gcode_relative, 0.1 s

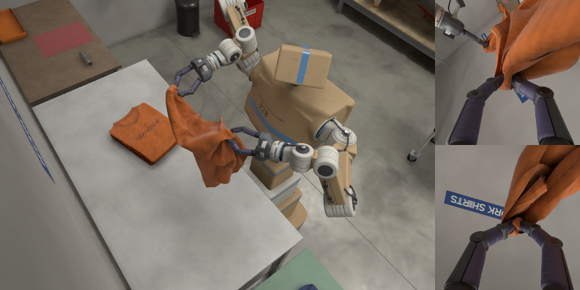R 473 -168 681, 95 -11 -30, 3 97 -24, 1, tips 0 5 143, 0 23 145. L 438 110 668, 43 -88 -19, 44 38 -81, 0, tips 0 9 147, 0 -7 148. Base. Camera 888 606 1558, -36 -45 -82, -80 60 3

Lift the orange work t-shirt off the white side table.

T1 G91 G1 X-0.4 Y4.8 Z-11.3 A0.2 B2.0 C1.6 S0.0
T2 G91 G1 X-2.7 Y-0.7 Z14.5 A-0.7 B3.5 C-0.3 S0.0
